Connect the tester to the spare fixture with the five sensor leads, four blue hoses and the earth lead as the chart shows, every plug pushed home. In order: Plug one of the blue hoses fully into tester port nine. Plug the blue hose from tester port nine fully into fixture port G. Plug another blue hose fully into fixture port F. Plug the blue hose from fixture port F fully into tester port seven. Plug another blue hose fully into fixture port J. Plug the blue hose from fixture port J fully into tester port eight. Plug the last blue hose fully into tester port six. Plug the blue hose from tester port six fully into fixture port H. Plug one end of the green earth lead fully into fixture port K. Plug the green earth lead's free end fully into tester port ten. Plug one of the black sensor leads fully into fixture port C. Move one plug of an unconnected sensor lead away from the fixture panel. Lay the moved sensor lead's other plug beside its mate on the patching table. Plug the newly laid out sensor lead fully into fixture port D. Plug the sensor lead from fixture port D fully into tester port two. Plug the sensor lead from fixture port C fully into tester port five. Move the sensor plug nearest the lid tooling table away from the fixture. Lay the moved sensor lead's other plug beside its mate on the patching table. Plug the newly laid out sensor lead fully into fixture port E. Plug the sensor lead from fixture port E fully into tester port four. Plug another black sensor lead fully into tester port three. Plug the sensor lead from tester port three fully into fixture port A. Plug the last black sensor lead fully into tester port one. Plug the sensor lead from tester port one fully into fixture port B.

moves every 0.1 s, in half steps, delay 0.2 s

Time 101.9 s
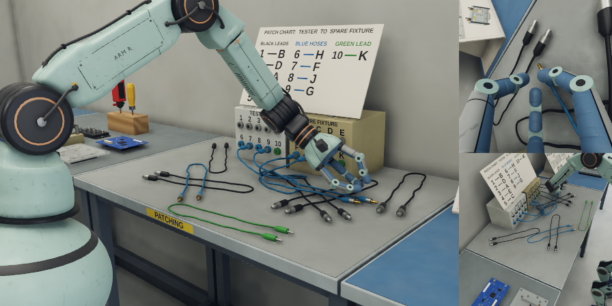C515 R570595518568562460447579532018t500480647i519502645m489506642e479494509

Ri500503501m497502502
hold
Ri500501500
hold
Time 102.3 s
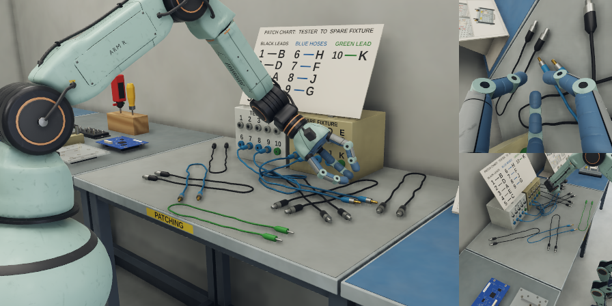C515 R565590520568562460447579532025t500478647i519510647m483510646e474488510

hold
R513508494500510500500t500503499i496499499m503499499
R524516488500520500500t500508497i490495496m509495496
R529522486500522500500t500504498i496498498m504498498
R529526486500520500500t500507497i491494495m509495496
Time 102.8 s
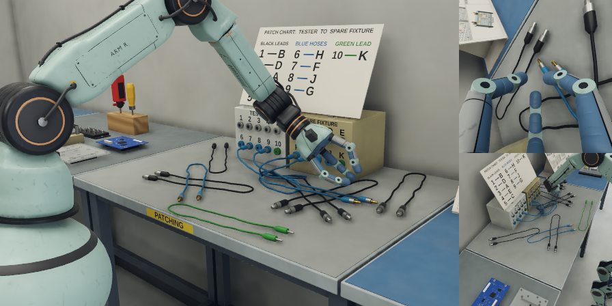C515 R567591519565562456449579534023t500480646i517510646m483510646e475490510

R522528487500514500500t500496502i505503502m495503503
R514528491500508500500i505503503
R508530497
R503532499
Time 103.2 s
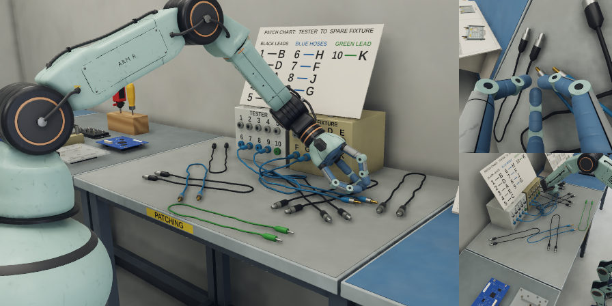C515 R572597516559562448454579541013t500484645i512507644m488507645e481500511

R500524500m499500500
Ri502509503
Ri503513504
R503512497501500498500i504516504
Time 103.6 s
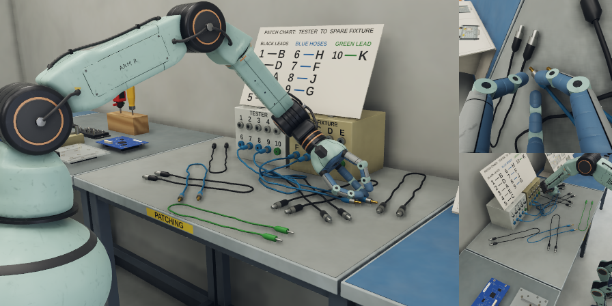C515 R572601516558562447454579541020t500480647i515499644m483510647e482504512

Ri505518504
Rt500495500i510522504m495503500
R503504497t500491500i516527504m492505500
R501496496i518529503m492505500
R496496494i518528503
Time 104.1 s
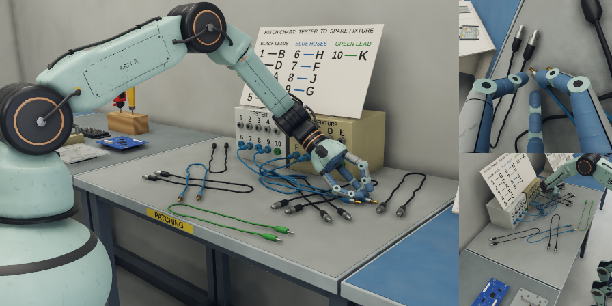C515 R573600516558562447454579541021t500479647i515500644m483510646e483504512

R488500491i516525502
R489502489i512522502
R489508489i510520502
R492508493
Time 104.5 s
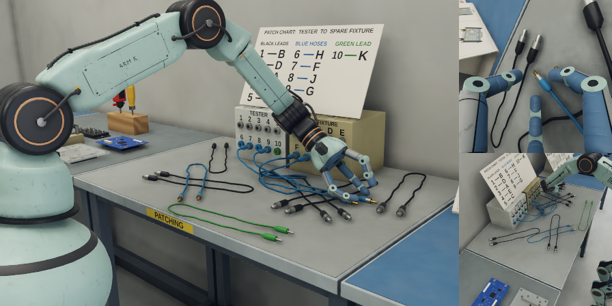C515 R572598515558562447454579541042t500471647i526514645m475515646e482502511

R495506496i510519503
R496492499
R498480499i510518503
R498484499i508515502
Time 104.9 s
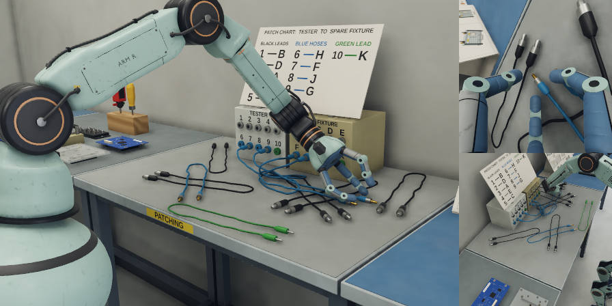C515 R571598514559562447454579541043t500471647i526515645m475515646e481500511

Ri502510501
Ri499505500
Ri497502500
R499502502t500505500i499495500m504498500
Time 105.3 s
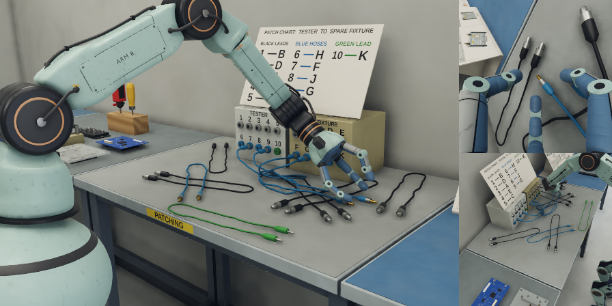C515 R571594513559562447454579541051t500471647i533528648m475515646e480497510

R504500506i491486499m508495500
R508500512t500505500i489485498m504498500
R507502509t500505500i488487498m504497500
R503504503t500503499i496495498m504498499
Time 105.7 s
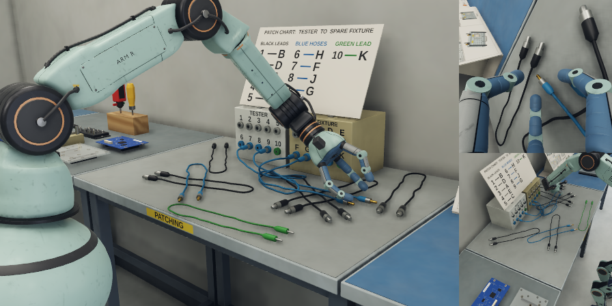C515 R571595514559562447454579541044t500475647i530523648m478513647e481498510

R502508501t500514494i485491492m518490491
R500512500t500502499i497498499m503498499
R500518500t500511495i484491492m513492492
R500522500t500495504i504502504m493504505
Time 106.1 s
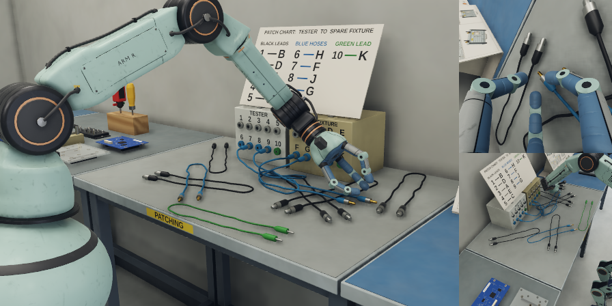C515 R572595515559562447454579541022t500481645i519511645m485509645e481500511

R500524500t500502500i497498499m504498499
R500526500t500493504i507504505m491505505
R500518500i505503503
Ri506505504m493505503
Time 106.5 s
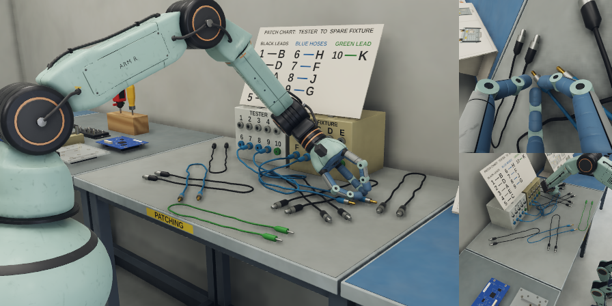C515 R572600515559562447454579541012t500485645i512507644m489506644e482503512

Ri506507503
Ri505506503m497504502
Ri505507503m496504502
Rt500504500i500503502m501501502
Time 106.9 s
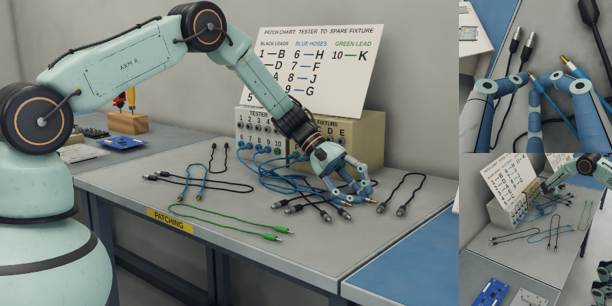C515 R572602515559562447454579541018t500481647i515506645m485507645e483504512

Rt500508500i482492490m518491490
hold
Rm515493491
Ri486498493m514498493
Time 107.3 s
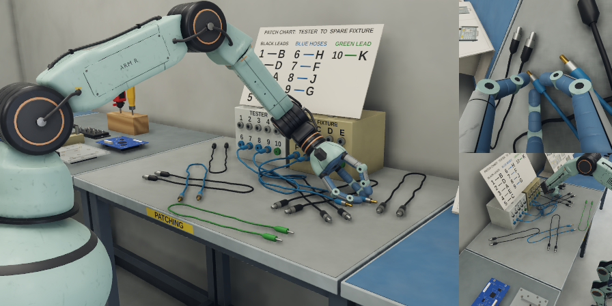C515 R572602515559562448454579541013t500484647i513506645m488506645e483504512

Rt500503499
Rt500504498
hold
hold
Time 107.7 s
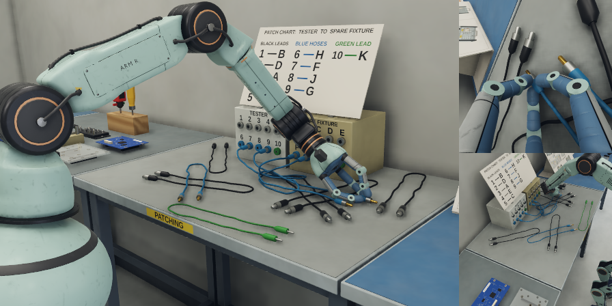C515 R572602515559562447454579541008t500487647i511502643m489503644e483504512

hold
R500486500
R500470500
R497456501
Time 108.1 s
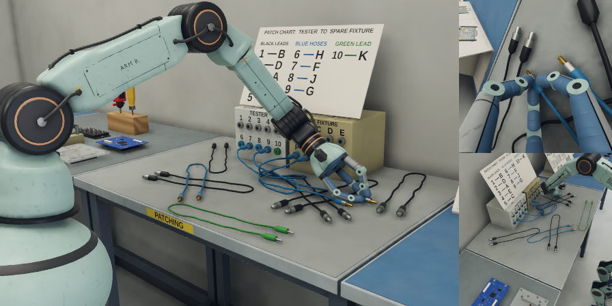C515 R572602515559562447454579541007t500489647i511503644m489503644e483504512

R495450502
R497466503
hold
hold
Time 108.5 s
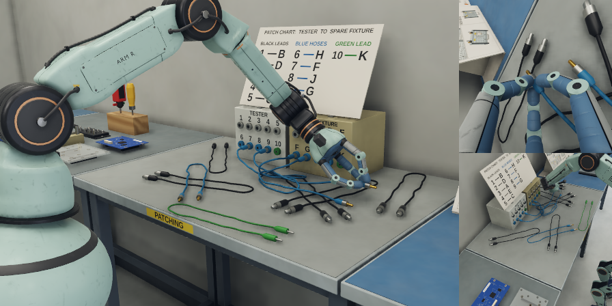C515 R572592515559562448454579541007t500489647i511503644m489503644e480498511

hold
hold
R493470502502494505500
R484444502505486510500
R470442501508474518500
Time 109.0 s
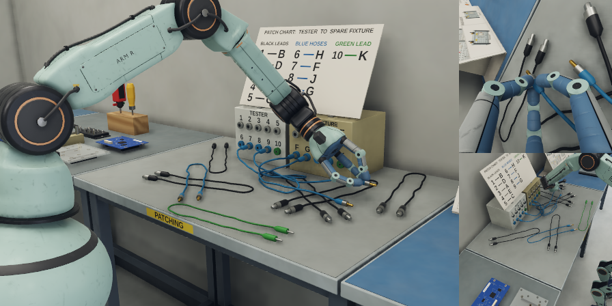C515 R572592515559562447454579541007t500489647i511503644m489503644e480497510

R458456503511462526500
R454468503515456527500
R454476503517454524500
R454482508516450519500
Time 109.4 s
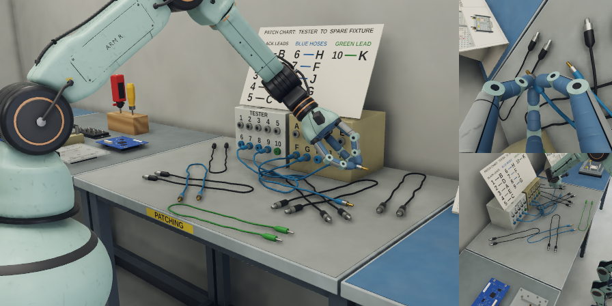C515 R565581517559572463437570535007t500489647i511503644m489503644e472481503

R455488510516450513500
R459494516517450507500
R462500522516448502500
R467508530518448498500
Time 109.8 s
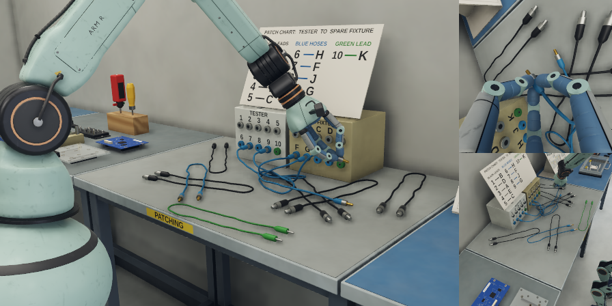C515 R555578519556582493419557515007t500489647i511503644m489503644e463467493

R473516537519448495500
R478524541520448488500
R483530545519450484500
R494534547519454478500
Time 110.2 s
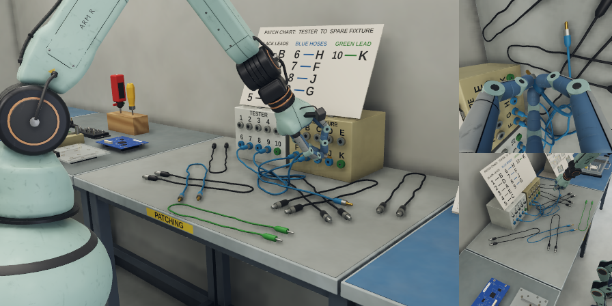C515 R548578526554580525419557491007t500489647i511503644m489503644e461463488

R501538552519458473500
R513540554516466470500
R524542554513474473500
R528536543508484484500
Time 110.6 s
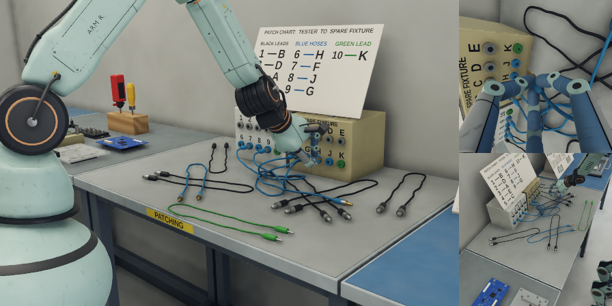C515 R546585538552567554435572473007t500489646i511503644m489503644e469469489

R526528532505494493500
R517516517
hold
hold
